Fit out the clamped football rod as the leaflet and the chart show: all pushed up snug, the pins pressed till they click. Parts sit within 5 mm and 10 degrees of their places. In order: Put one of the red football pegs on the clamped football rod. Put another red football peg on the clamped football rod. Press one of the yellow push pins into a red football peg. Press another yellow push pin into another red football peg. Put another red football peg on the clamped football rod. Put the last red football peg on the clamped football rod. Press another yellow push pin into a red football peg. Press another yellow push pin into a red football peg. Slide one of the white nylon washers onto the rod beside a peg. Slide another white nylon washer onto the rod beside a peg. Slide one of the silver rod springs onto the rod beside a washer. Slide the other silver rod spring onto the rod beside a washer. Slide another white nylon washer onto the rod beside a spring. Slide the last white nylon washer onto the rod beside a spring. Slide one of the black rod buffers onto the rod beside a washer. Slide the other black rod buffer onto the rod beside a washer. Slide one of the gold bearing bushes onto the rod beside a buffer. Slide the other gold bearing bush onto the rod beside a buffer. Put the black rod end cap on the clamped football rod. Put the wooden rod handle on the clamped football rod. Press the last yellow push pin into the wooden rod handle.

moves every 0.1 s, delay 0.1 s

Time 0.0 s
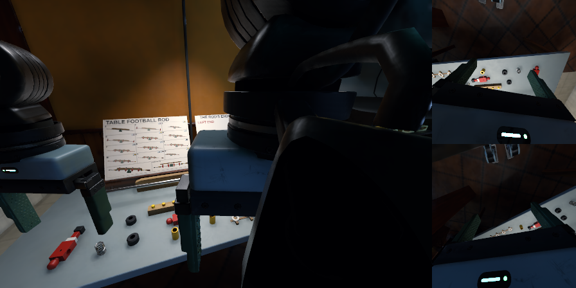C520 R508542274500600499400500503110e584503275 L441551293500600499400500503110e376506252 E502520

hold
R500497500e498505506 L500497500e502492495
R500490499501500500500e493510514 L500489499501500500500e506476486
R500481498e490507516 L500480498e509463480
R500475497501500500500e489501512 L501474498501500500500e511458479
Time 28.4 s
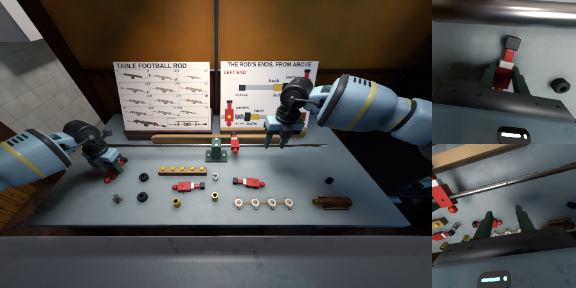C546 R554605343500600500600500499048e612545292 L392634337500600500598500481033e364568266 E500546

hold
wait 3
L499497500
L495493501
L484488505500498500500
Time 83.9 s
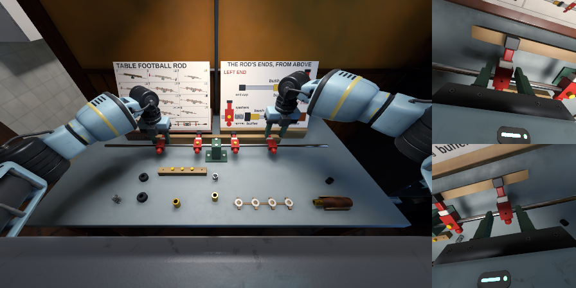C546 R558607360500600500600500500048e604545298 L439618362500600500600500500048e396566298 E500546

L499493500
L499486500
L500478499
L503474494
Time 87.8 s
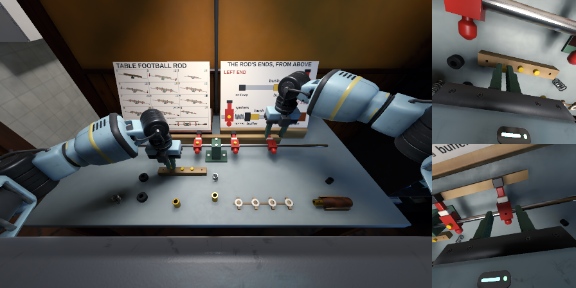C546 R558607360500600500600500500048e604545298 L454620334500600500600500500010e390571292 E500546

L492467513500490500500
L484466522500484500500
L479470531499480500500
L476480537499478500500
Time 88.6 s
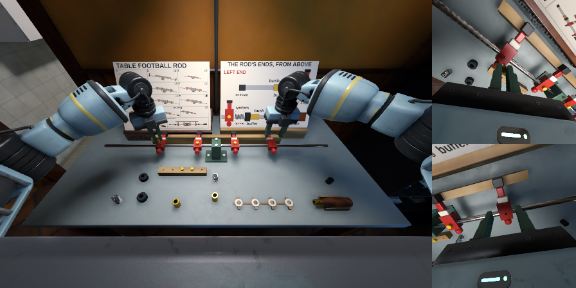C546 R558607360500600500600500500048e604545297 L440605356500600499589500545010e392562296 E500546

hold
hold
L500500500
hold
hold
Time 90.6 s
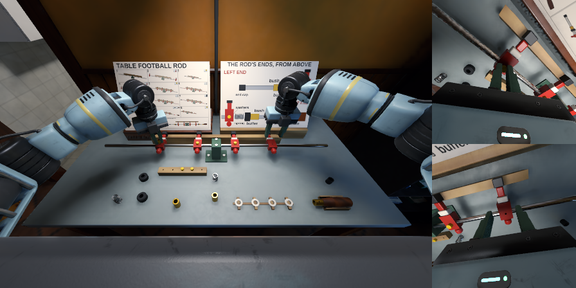C546 R558607360500600501600500500048e604545298 L439611357500600500589500546010e392565296 E500546

L500510500
L500511500
L500510500
L500507500
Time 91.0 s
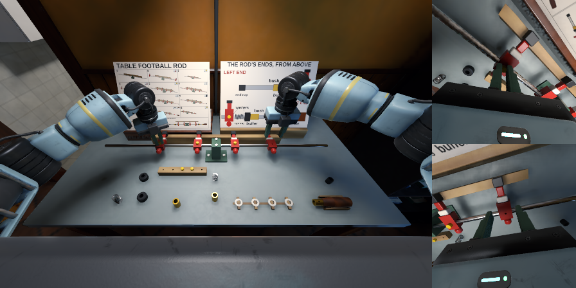C546 R558607360500600500600500500048e604545298 L439612357500600500589500546010e392565296 E500546

hold
hold
R494500496 L500505500
R485500489 L500503500499500499514
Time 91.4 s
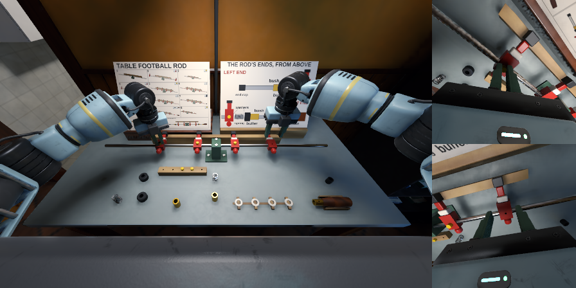C546 R558607360500600500600500499048e604545298 L439612357500600500589500546010e392565296 E500546

R473500481 L500502500
R463501475499500500500
R455503473
R452505474500500500480
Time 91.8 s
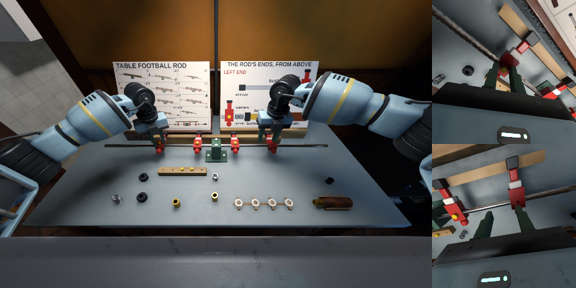C546 R545607351500600500600500500048e601546299 L439613357501600499589500546024e392565296 E500546

R450507476500500500500
R449508478e470501513
R448509481
R448509483 L499499500
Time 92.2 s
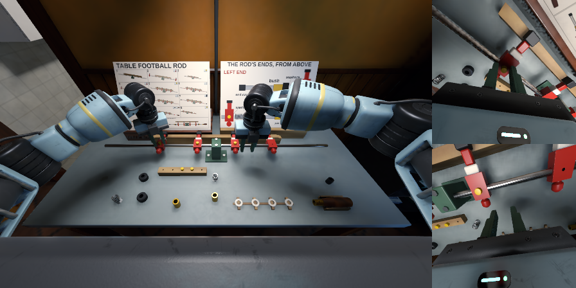C546 R522610340500600500600500500028e589546305 L439613357501600499589500546024e393565296 E500546

R449511484 L499495500
R448511486 L496490499
R447511489 L487485494
R447512491 L474483489
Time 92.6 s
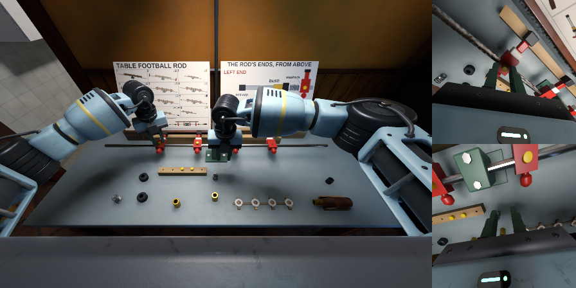C546 R499614334500600500600500500028e570550309 L438610356501600499589500546024e390564295 E500546

R448513495 L461486485
R452513500 L453491482
R464511503 L452496480
R477508504 L455498481
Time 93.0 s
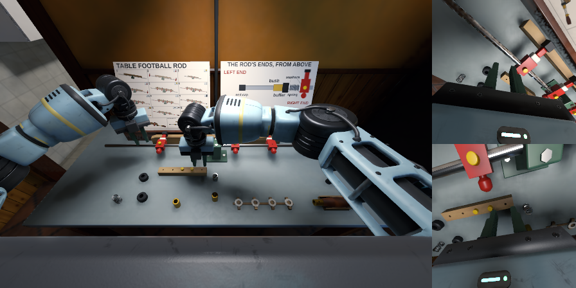C546 R478620332500600499600500500028e549554308 L420604349501600500589499547024e377561284 E500546

R490504503 L467500486500500501500
L479501492
L491501497
hold
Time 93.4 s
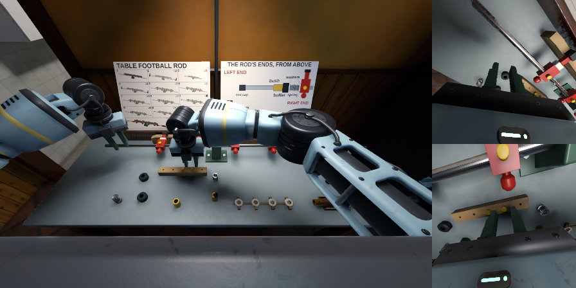C546 R473621333500600500600500500028e546555308 L407604344500600500588500547024e370560277 E500546

L500500500
hold
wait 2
R499503500
R499507499
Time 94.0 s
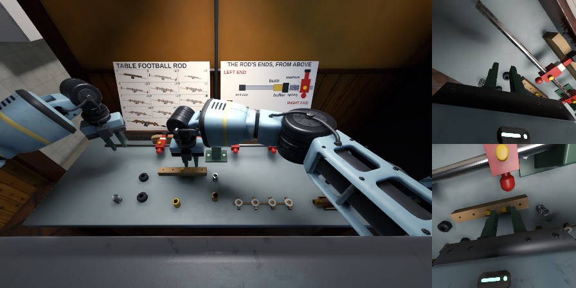C546 R473621333500600500600500500028e546555308 L407604344500600500589500547024e370560277 E500546

R499511498
R499513498
R499512499
R500508500
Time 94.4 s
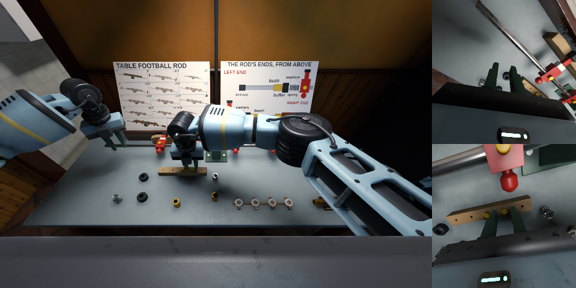C546 R473626332500600500600500500028e545558307 L407604344500600500589500547024e370560277 E500546

R500504500
hold
hold
R500500500500500500472
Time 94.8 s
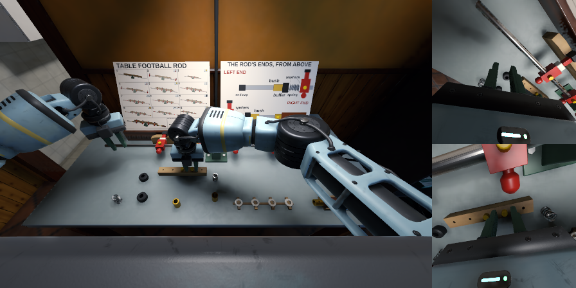C546 R473627332500600500600500500028e545558307 L407604344500600500589500547024e370560277 E500546

hold
hold
hold
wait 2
R500496500
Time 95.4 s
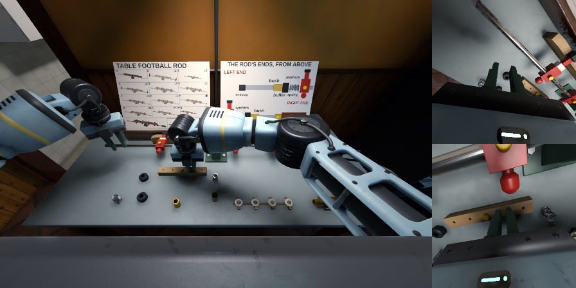C546 R473627332500600500600500500011e545558307 L407604344500600500589500547024e370560277 E500546

R500491500
R500484500
R502479500
R509475502500502500500
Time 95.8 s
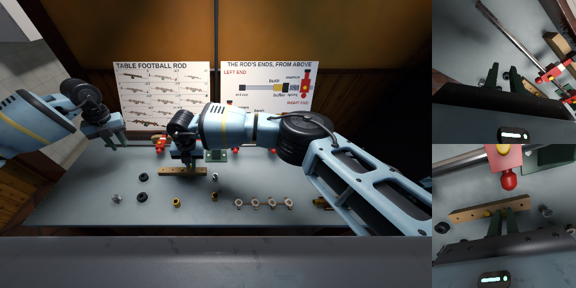C546 R473621332500600500600500500011e547555308 L407604344500600500589500547024e370560277 E500546

R519473504500504500500
R532475508500506500500
R542477511499507500500
R547481512499508500500
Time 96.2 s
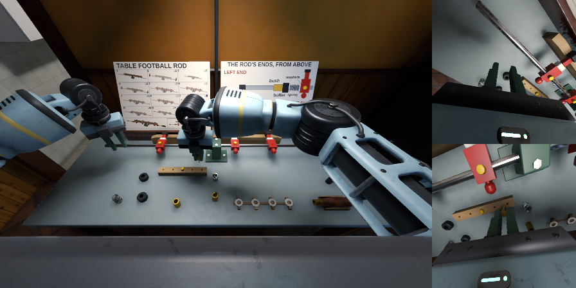C546 R486610336500600500600500491011e560548310 L407604344500600500589500547024e370560277 E500546

R549484512499508500500
R550487513500508500500
R550489513500508500500e540490494
R550492513499508500500
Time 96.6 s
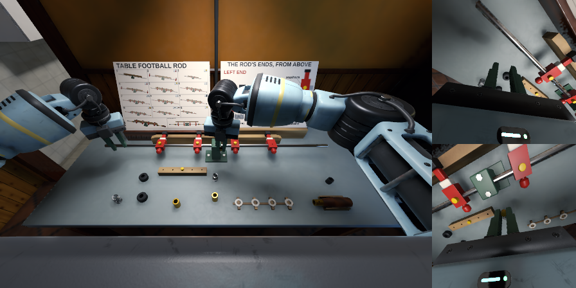C546 R508604341500600500598500479011e579544308 L407604344500600500589500547024e370560277 E500546

R551493514500508500500
R551495514500508500500
R552497514500508500500
R552500513500508500500
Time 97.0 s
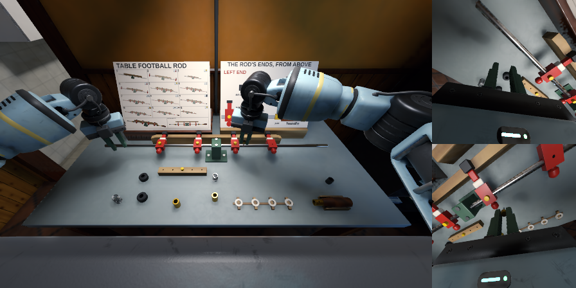C546 R531602348499600500594501467011e595543302 L407604344500600500589500547024e370560277 E500546

R551502513500508499500
R549506513500508499500
R545509512500508500500
R533510509500506500500
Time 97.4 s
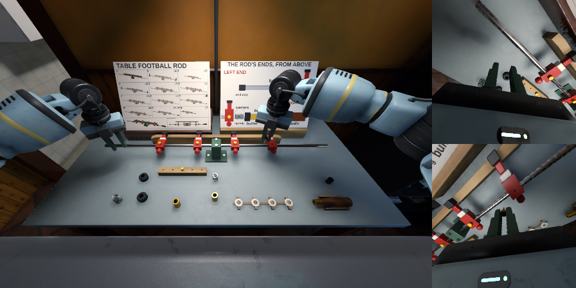C546 R553604353500600500590500456011e606545297 L407604344500600500589500547024e370560277 E500546

R520508506500503500500
R509505503
hold
hold
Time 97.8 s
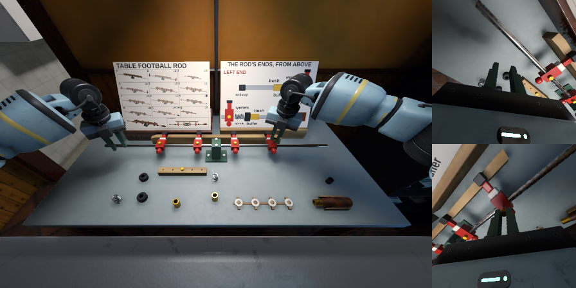C546 R558607355500600500588500453011e608546295 L407604344500600500589500547024e370560277 E500546

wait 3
R500501501
R501502501500501500500
R501503501
R501504501
R500505501
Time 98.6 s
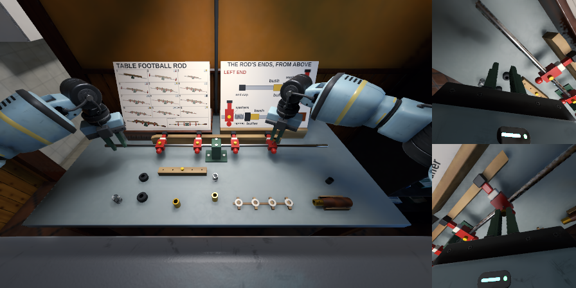C546 R558607355500600500588500453011e608547295 L407604344500600500589500547024e370560277 E500546

R500506500
R500506500
R500505500
R500506500
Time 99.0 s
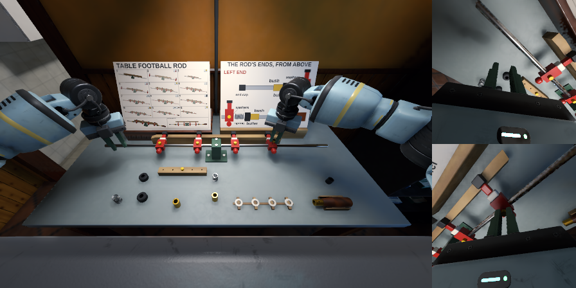C546 R558610355500600500588500453011e608548296 L407604344500600500589500547024e370560277 E500546

R500508500
R500508501
R500507501 L500500500
R501508501
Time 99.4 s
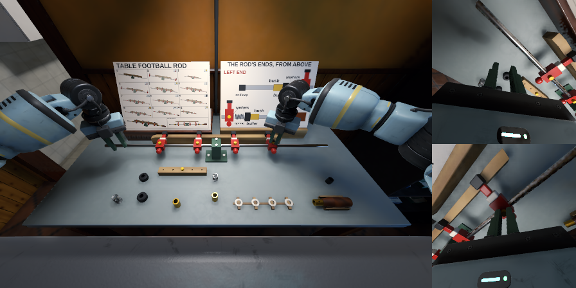C546 R558611356500600500588500453011e607549296 L407604344500600500589500547024e370560278 E500546

R501510501
R501512501
R501511501
R501508501
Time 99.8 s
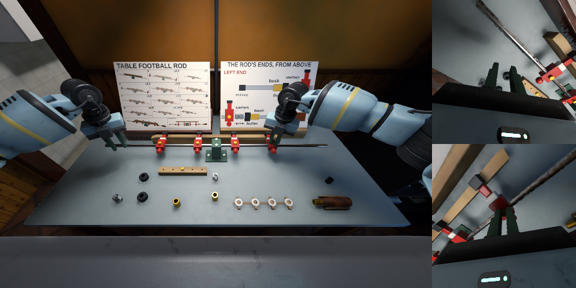C546 R558613356500600500588500453011e608550296 L407604344500600500589500547024e370560278 E500546

hold
hold
R501505501
R501503501500500500513
hold
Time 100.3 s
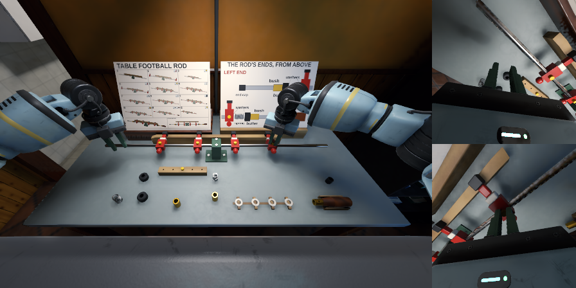C546 R558613355500600500588500453011e608550296 L407604344500600500589500547024e370560278 E500546

hold
hold
R500501500
R500497499500499500500
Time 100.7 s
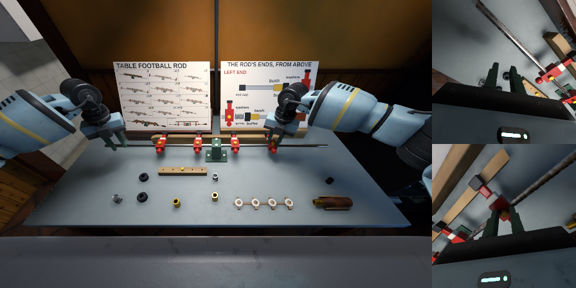C546 R558613356500600500588500453024e608550296 L407604344500600500589500547024e370560277 E500546

R501491498499497500500
R501486493498491502500
R500486487497482504500e509492494
R500492480496473506500
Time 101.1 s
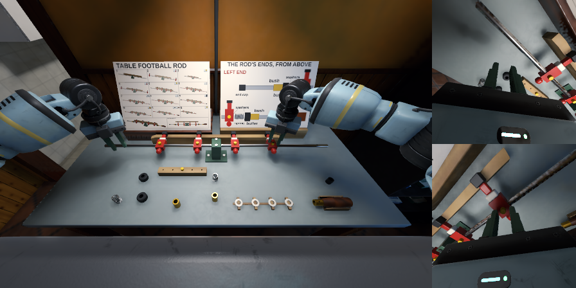C546 R559609353498600498593501462024e610547294 L407604344500600500589500547024e370560277 E500546

R501498475495466508500
R502503472495463510500
R502504472496462511518
R501505472498462512500
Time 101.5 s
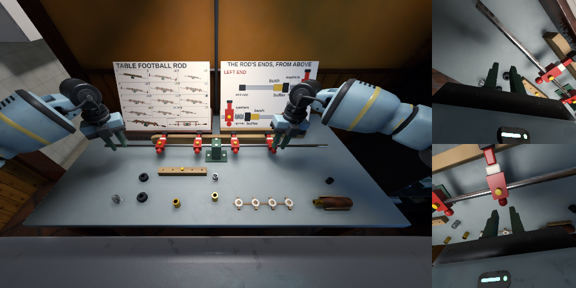C546 R559608342488599488598513512024e616549289 L407604344500600500589500547024e370560277 E500546

R501506472499462513500
R502507472499462514500
R502507472500463516500
R501508473501464517500e512507486
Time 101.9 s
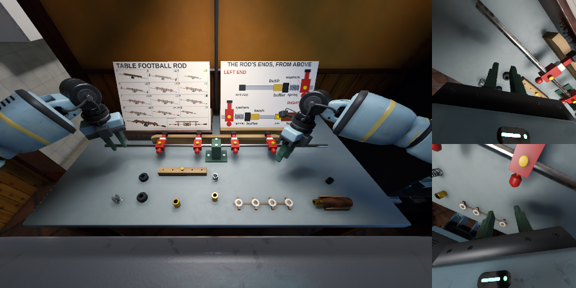C546 R560611330478595476571532563042e623554282 L407604344500600500589500547024e370560277 E500546

R501509474502464517500
R501509474503465518500
R502510474504466520500
R502510474505467521500
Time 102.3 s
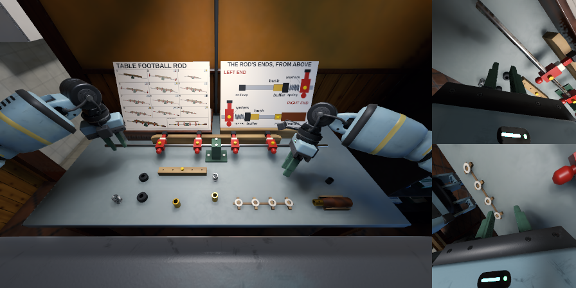C546 R561614318468588465518541589042e627558276 L407604344500600500589500547024e370560277 E500546

R502510474506467521500
R501511475507468522500
R501512476508469523500
R501512477508471524500
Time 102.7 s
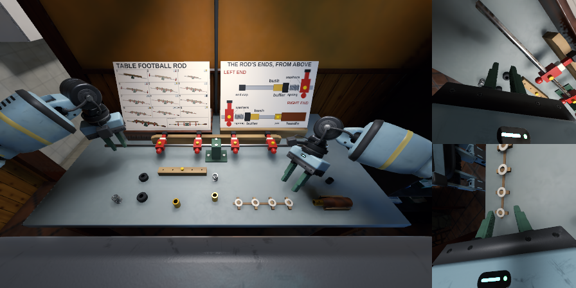C546 R561619307459580456461529587042e631563269 L407604344500600500589500547024e370560277 E500546

R502512480508473523500
R502511486507480517500e503504493
R501507491504488511500
R500503496502494505500
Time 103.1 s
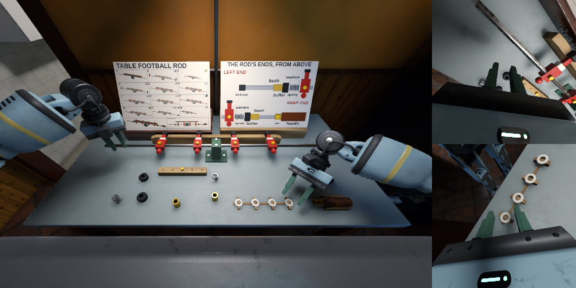C546 R562623299453572449428503570042e632565266 L407604344500600500589500547024e370560277 E500546

hold
hold
hold
hold
R500503500
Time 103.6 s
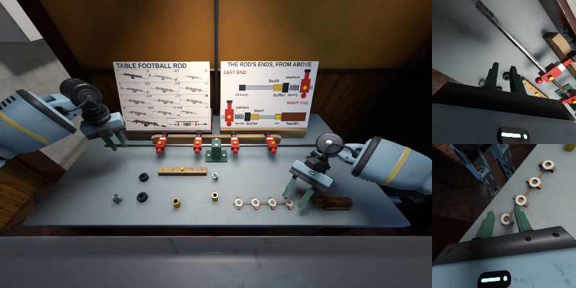C546 R562624298453571448426500567042e632566266 L407604344500600500589500547024e370560277 E500546

R501507501
R501512502
R501514502
R501512501
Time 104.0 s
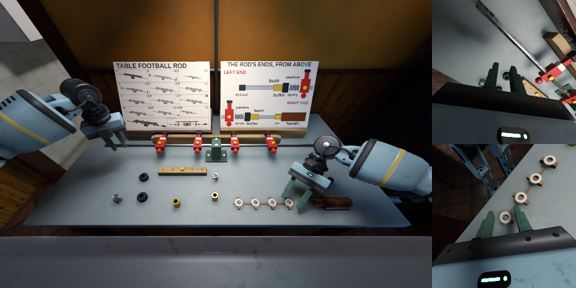C546 R562628299453571448426500567042e631567267 L407604344500600500589500547024e370560277 E500546

R500508500
R500504500
hold
hold
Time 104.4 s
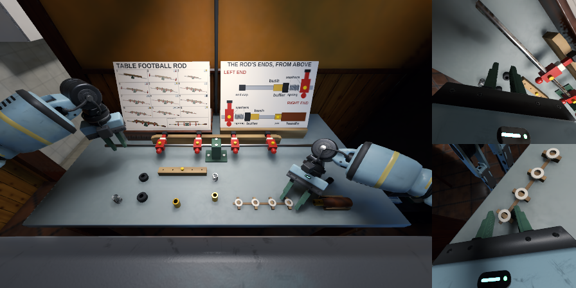C546 R562631299453571448426500567042e631568267 L407604344500600500589500547024e370560277 E500546

R500500500500500501460
R500500500500500501460
R500500500500500500460
R500500500500500500472
hold
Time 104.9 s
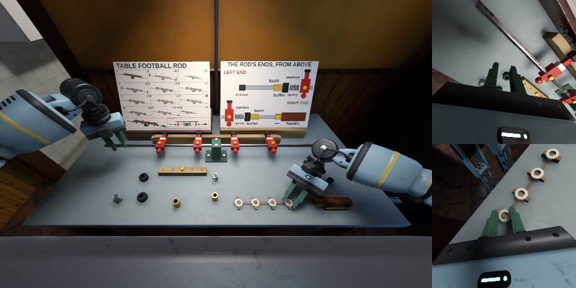C546 R562631299452570448426500567025e631568267 L407604344500600500589500547024e370560277 E500546

hold
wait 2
R501496501500502499500
R504493502499505497500
R510491505496513493500
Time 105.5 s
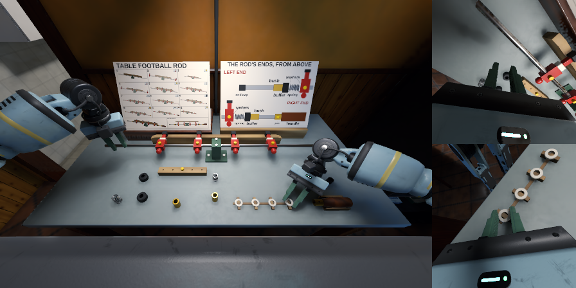C546 R563629299452571449429502570025e632567266 L407604344500600500589500547024e370560277 E500546

R516490509494521490500
R522491514492529487500
R525492517490534486500
R526492518489537487500
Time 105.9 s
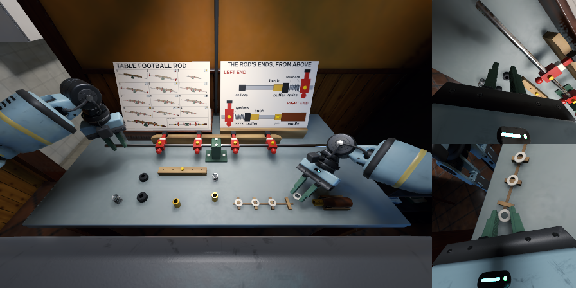C546 R572625305447575461465522591025e636563260 L407604344500600500589500547024e370560277 E500546

R526493519488538489500
R526493520487538491500
R526493520486538493500
R526493520486538494500
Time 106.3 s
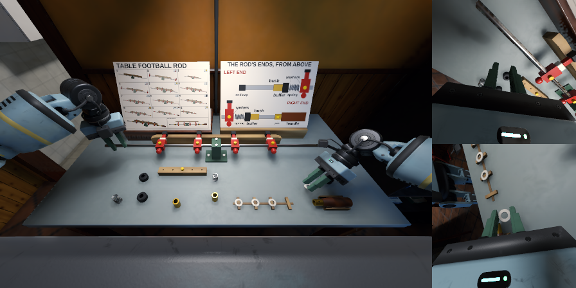C546 R583622314441578478524542588025e639559254 L407604344500600500589500547024e370560277 E500546

R526493520486538496500e505490491
R525493521485538499500
R525493522485538501500
R524493522484538502500
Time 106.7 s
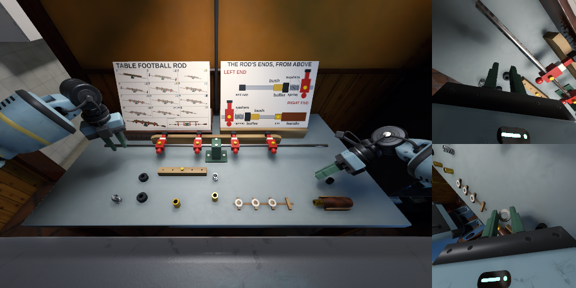C546 R595619323436577496566557549025e641555250 L407604344500600500589500547024e370560277 E500546

R525493521484537504500
R525493522484537507500
R525494523483537509500
R524494523482535511500
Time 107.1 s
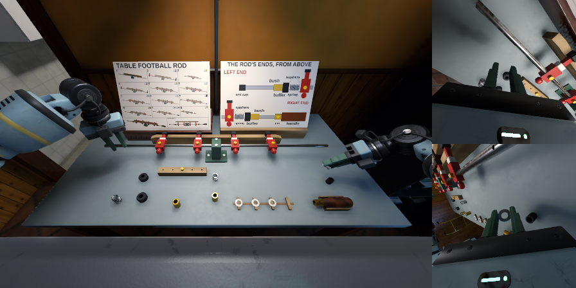C546 R606616332433573515572569490025e641555250 L407604344500600500589500547024e370560277 E500546

R524494523482534512500
R524494524482534514500
R523494524482533516500
R521495524482531517500
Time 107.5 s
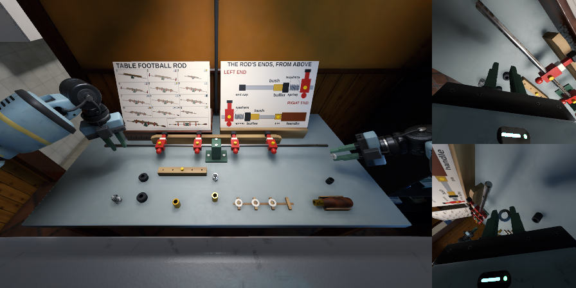C546 R616613343430564531538570440025e640557253 L407604344500600500589500547024e370560277 E500546

R519496524483528517500
R513498519487521514500
R507499512492513509500e496500509
R503499506496506504500
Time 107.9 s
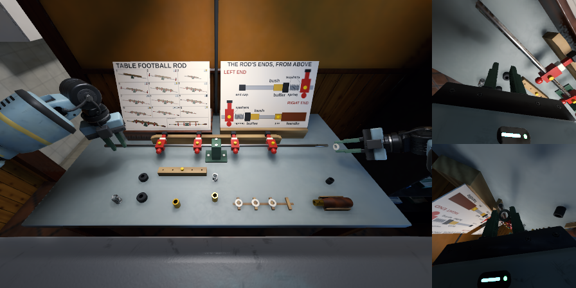C546 R622613351429557541502560420025e637559258 L407604344500600500589500547024e370560277 E500546

R501499502499502501500
hold
hold
hold
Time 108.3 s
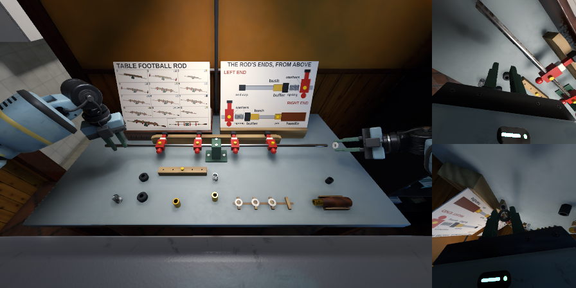C546 R622613352430557542500559419025e637559259 L407604344500600500589500546024e370560277 E500546

R499503502
R498506505
R497509508
R496511509
